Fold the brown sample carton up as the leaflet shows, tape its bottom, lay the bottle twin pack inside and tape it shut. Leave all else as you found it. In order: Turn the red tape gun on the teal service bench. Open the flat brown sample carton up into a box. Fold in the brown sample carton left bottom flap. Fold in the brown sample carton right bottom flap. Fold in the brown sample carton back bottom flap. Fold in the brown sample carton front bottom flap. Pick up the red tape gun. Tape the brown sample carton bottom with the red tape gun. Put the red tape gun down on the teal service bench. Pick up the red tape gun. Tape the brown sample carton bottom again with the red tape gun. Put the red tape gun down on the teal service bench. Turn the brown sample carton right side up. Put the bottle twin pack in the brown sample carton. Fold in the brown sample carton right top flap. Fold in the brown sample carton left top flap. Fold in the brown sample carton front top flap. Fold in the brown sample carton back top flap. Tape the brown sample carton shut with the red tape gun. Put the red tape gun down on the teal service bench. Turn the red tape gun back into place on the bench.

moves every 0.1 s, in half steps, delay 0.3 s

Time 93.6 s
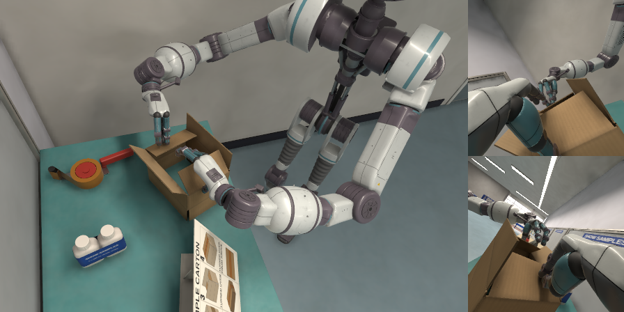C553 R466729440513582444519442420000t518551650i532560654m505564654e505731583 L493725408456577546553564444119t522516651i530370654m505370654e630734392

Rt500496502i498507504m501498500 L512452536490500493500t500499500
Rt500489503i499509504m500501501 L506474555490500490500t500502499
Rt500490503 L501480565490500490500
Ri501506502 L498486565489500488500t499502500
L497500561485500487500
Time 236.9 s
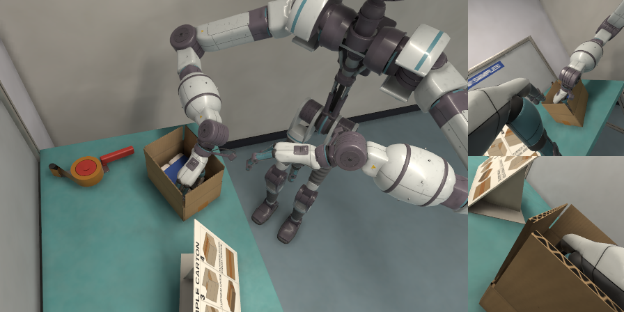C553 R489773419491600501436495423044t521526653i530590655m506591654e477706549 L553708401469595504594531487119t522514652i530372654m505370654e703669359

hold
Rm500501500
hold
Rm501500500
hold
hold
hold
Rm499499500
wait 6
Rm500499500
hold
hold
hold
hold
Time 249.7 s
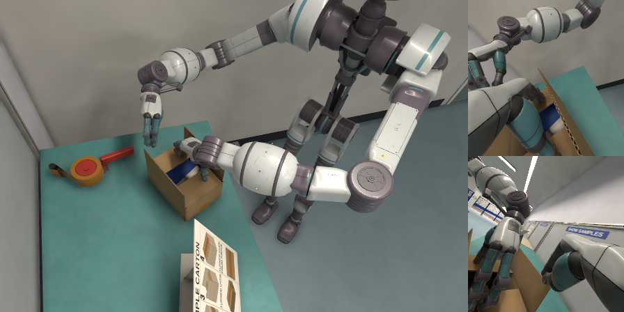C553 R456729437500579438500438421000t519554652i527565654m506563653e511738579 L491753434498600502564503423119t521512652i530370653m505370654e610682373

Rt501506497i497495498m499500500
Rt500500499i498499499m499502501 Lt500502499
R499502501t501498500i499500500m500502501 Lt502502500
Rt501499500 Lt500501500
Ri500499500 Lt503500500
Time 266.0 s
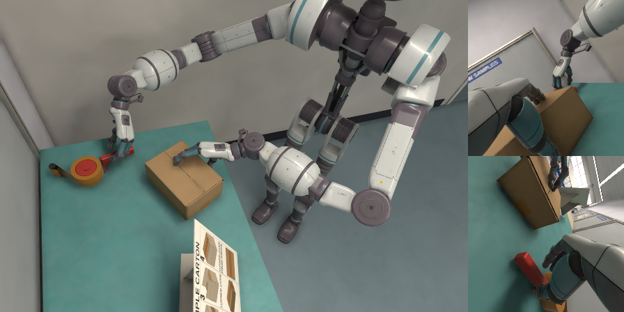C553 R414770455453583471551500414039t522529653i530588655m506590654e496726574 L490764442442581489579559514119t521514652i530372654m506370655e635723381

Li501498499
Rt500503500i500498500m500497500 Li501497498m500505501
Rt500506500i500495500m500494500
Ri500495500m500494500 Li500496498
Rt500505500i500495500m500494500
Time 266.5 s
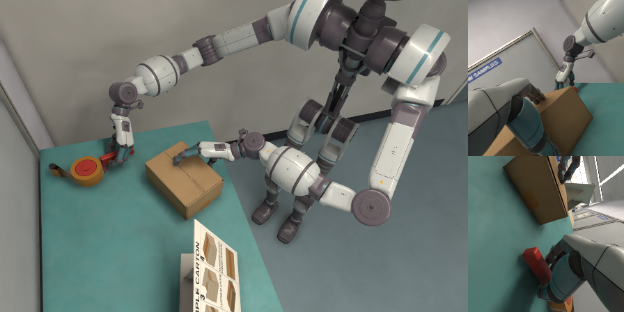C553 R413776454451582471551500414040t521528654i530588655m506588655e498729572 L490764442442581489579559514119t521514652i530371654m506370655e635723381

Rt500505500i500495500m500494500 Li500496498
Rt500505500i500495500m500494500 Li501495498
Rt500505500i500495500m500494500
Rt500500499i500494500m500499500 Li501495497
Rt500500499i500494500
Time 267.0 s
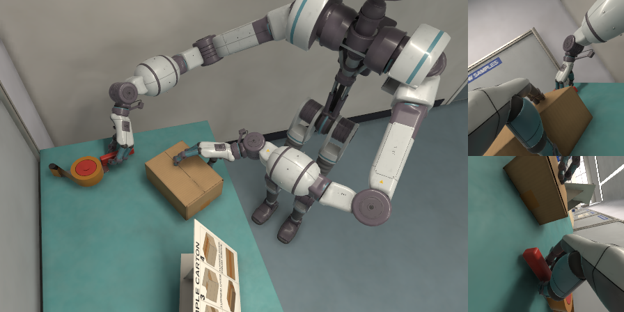C553 R413776454451582471551500414025t521535654i530581655m506579655e498729572 L490764442442581489579559514119t521514652i530370653m506369654e635723381

Rt500508498i500496499m500496498
Rt502522494i499491496m500492497
Rt503532489i499484493m501489495
Rt504534487i499480492m501487495
Li500495497m500507501
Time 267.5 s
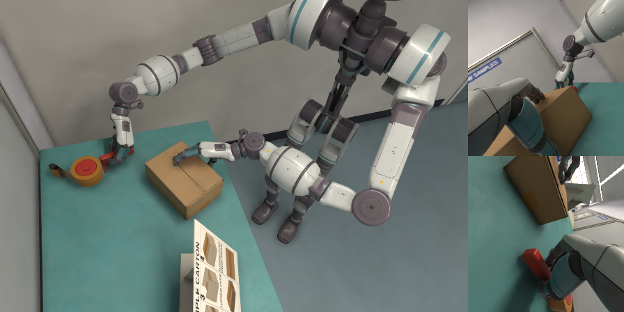C553 R413776454451582471551500414019t521536653i530575655m506576655e498729572 L490764442442581489579559514119t521514652i530369653m506369654e635723381

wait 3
R499502501500500500500
R494482497
R485446493
R476414487
R475404485
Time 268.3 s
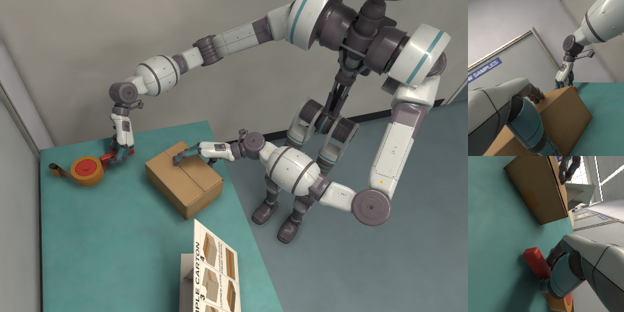C553 R413776454451582471551500414016t521539653i529575654m506576655e498729573 L490764442442581489580559514119t521514652i530368653m506369654e635723381

R472408482 Lm500507502
R465412478t504531488m500485493
R462412478 Li501496497
R467410479 Lm500508502
R476418487500500497500
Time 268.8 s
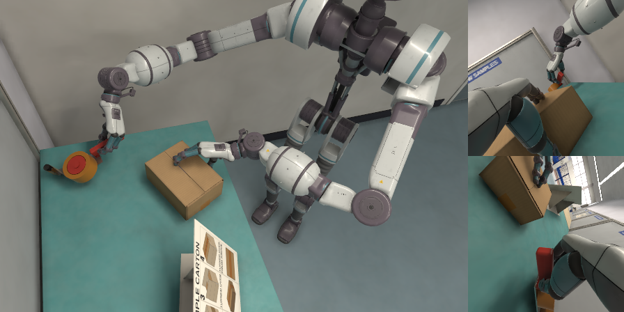C553 R407755451451582471551500414016t521540653i529575654m506577656e491721570 L490764442442581489580559514119t521514652i530368653m506369654e635723381

R486428491504500490500
R492442494512500480500
R494458494515500472500
R494462494516500471500
R494458494515500475500
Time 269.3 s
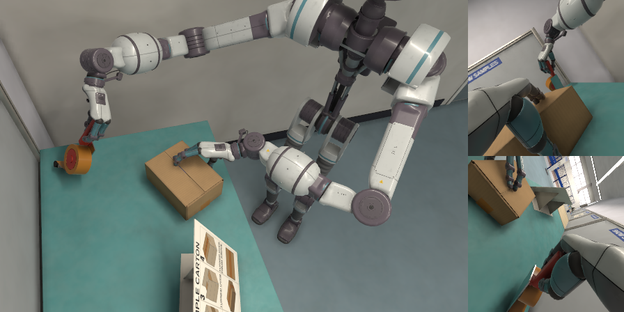C553 R400734447455585474551500414014t522540653i529574654m505575656e483712561 L490764442442581489579559514119t521514652i530368653m506369655e635723381

R493440496513500479500
R490426496513500479500 Lm500508501
R500418500509496478500t501529489i500482493
R520420509505492473500
R543428525498488472500
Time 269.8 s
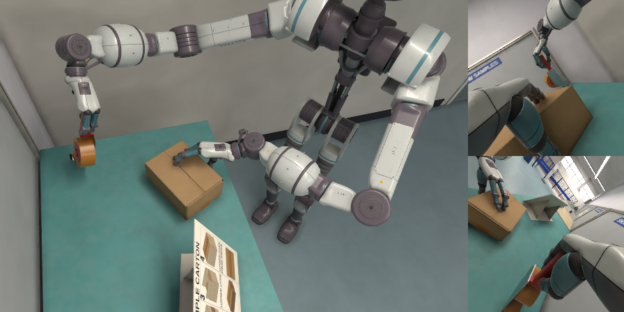C553 R400723447476596486551500414013t523541652i529574654m505574655e475702546 L490764442442581489579559514119t521514652i530368653m506370655e635724381

R563428537491486473500
R574432546487484474500
R577432549485482473500e503502550
R578434544484482471500e500494555
R575434542485482470500t500531488e501486559 Lm501508501
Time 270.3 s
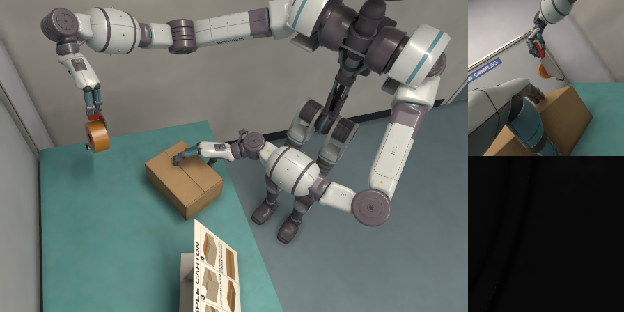C553 R410703452500599484557487419015t523540653i529575654m505575655e472693540 L490764442442581489579559514119t521514652i530368653m506370654e635723381

R577442529485484473500e503490555
R579450511489486477500e505500537
R580466482492490483500e507516513 Li500496498
R579480453e507522493
R580492430e505524479 Lm500508502
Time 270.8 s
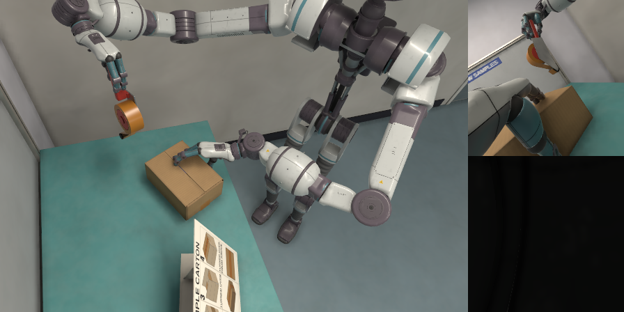C553 R431686461524593473563464431016t522539653i529575654m505575655e473692555 L490764442442581489579559514119t521514652i530368653m506370654e635724381

R581494420e504524469
R581498417500498497500e504524460
R580498416e503522456
R580498413499500499500e504520452
R580500413t499531488m502486493e504520449
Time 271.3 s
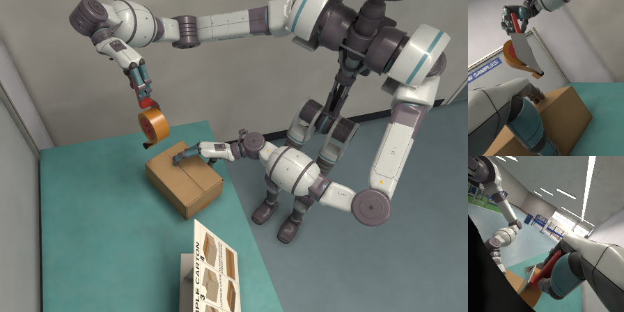C553 R452683446529592473563461433016t522539653i529575655m505575655e474696553 L490764442442581489579559514119t521514652i530368652m506369654e635724381

R563496432
R533498465499500499500
hold
Lm500509502
Li500497498
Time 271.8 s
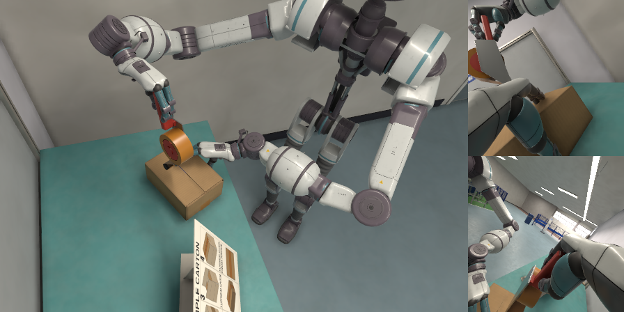C553 R471682427529592475564462433016t522539653i529575655m506576655e474700541 L490764442442581489579559514119t521514652i530368652m506369654e635724381

R499500499
hold
R499500496
hold
hold
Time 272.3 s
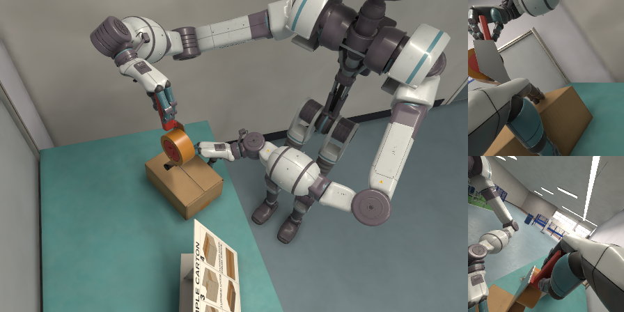C553 R471682427529592474564461433016t522539653i529575655m506576655e475701541 L490764442442581489579559514119t521514652i530368653m506370655e635724381

hold
Li500496498
hold
hold
Lm501508501
hold
hold
Rt499530489m500484492
Lm500508501
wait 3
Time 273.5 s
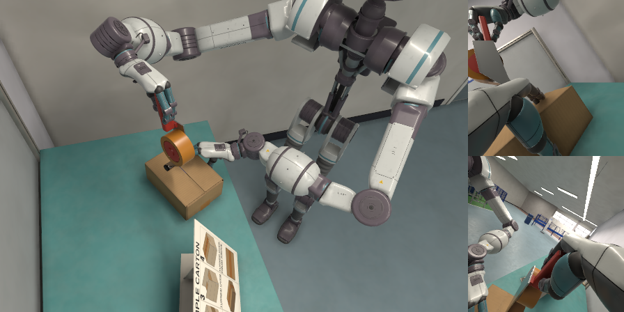C553 R471683426529592474564461433016t522539653i529575655m506576655e475701540 L490764442442581489579559514119t521514652i530368653m506370654e635724381

R535506475503502500500
R571512449504502502500
R592518434507502504500 Lm500508502
R591514433507502504500
R588514436506502503500
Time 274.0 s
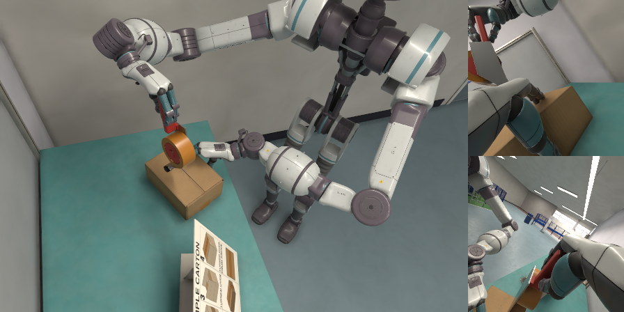C553 R475684424529593475563462432016t521539653i529575655m505575655e475701539 L490764442442581489579559514119t521514652i530368653m505370654e635723381

R588516439504502504500
R588518439504502504500
R585518439506502503500 Lm501509502
R571532449506502503500
R552550465504502504500
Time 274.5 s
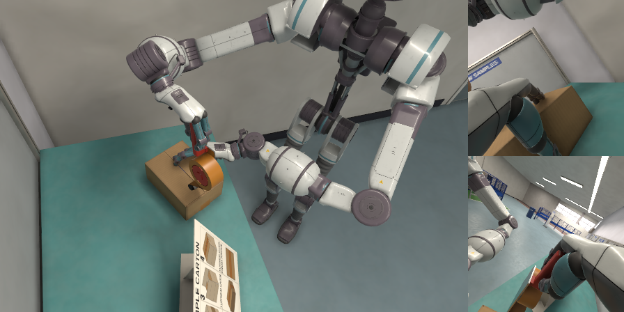C553 R498689407524595481564470429016t521539653i529575654m505575655e477705527 L490764442442581489579559514119t521514652i530368653m505370654e635723381

R530570482504500504500
R513578496506500506500
R498564504514500515500
R491538511523500525500 Lm500509502
R485514517533500532500
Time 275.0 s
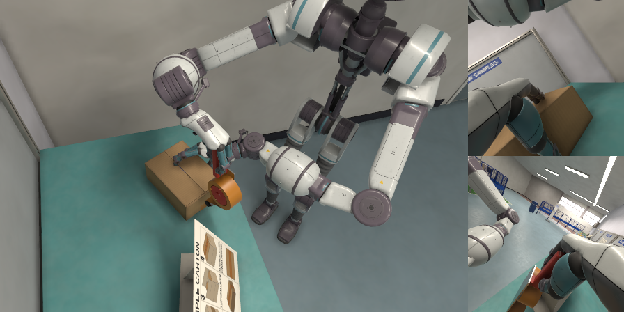C553 R512701398519597487565477427016t521539653i529575654m505575655e480709518 L490764442442581489579559514119t521514652i530368653m506369655e635723381

R483506519537500533500
R484500512525500523500t499533488i500484494m502487494
Lm500509501
Ri500481493m501484493
Li500497498
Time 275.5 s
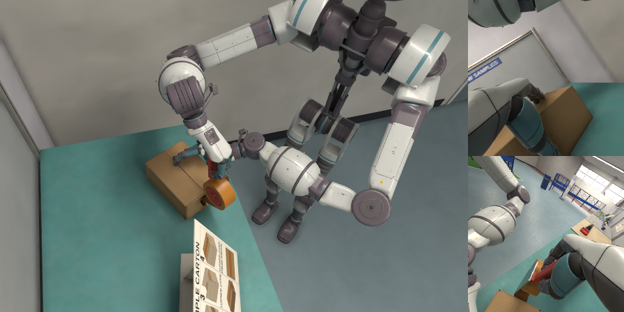C553 R509709402497599510566509426017t520538654i529575654m505575654e478703513 L490764442442581489579559514119t521514652i530368653m507369655e635723381

Lm499510501
Lm498510501
hold
hold
hold
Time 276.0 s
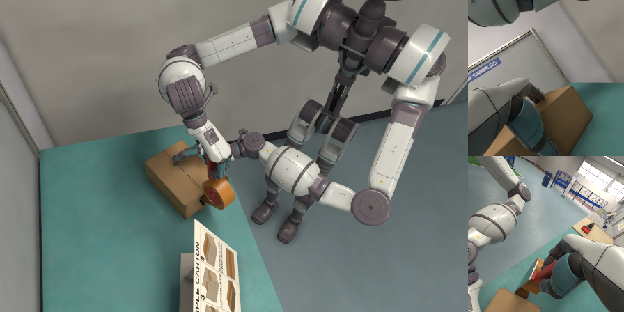C553 R508709403497599510566509426017t520539653i529575654m505576654e478702513 L490764442442581490580559514119t521514652i530368652m507369654e635723381

hold
Lm498511502
hold
Rt501531488
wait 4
Li501497498
Li501497498
Li501497498
hold
Li500497498m498512501
Li500497498
R493492507504500504500 Li500497498
R483472517500500500500 Li501497498
R471460530494500494500t502531488 Li501497498m498512502
R459464541489502488500 Li501497498
R451478550486502485500e488500572 Li500497498
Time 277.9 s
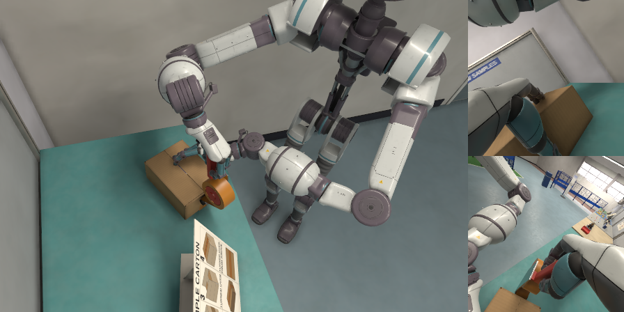C553 R508708403498600509566508426017t520539653i529575654m505576654e477702513 L490764442442581490580559513119t521514652i530368653m506370654e635723381

R448488552486500485500 Li500497498
R449498551488500487500
R451504550488500487500
R451508550489500488500 Li501497498
R451512550492500491500
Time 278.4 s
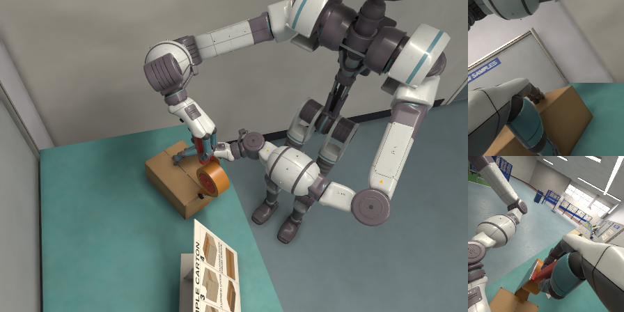C553 R499701413512599494566487426017t520539653i530575654m505576654e476703529 L490764442442581490580559513119t521514652i530368653m505370654e635723381

R456514541494500494500 L501504499
R471512528499500496500 L502492496
R483510517500500497500 L502478496e493480490
R488508511 L503468497i500499499m500509501e492476488
R488508511501500501500 L503468503i499500500m500503500e493480490
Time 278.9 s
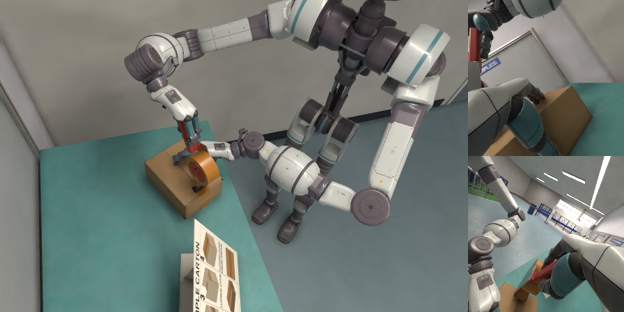C553 R488702424522596483563472428016t520538653i530575654m505576654e477706546 L490764443442581490580559513119t521514652i530369653m505371655e635723381

R488508511501500501500 L510478510i500499500m501492499e497490494
R488508511500500500500t503532488m502485493 L519488520m501490498e504500499
R490508510 L534498536m501492499e513514505
R491508508503500500500 L546508545e517524509
R493508507 L544518544m501498500e518528513
